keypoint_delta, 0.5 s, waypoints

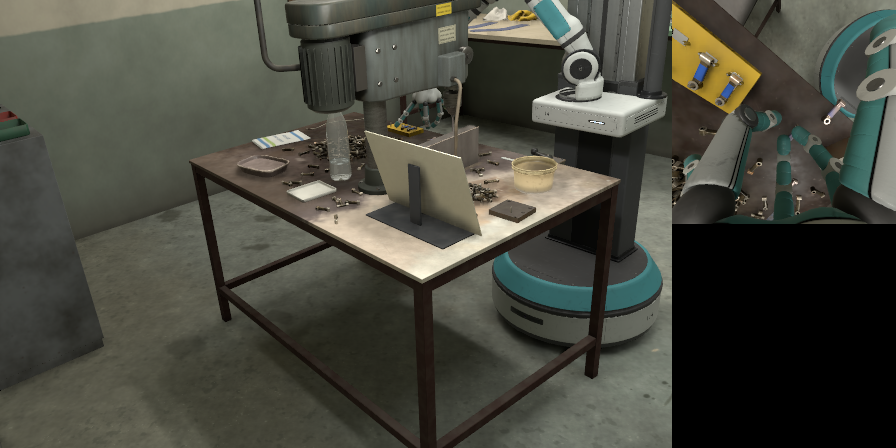R 284 673 2250, 5 100 5, 36 3 -93, 21, tips 0 -19 147, 113 -37 129, 11 15 147, -11 15 147, -113 -37 129. Base. Camera 728, -4 42 91, 100 9 0

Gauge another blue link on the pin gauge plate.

R562515466502501493499499501t500500500i501500500m500501500r500500500l500500500 B500500500
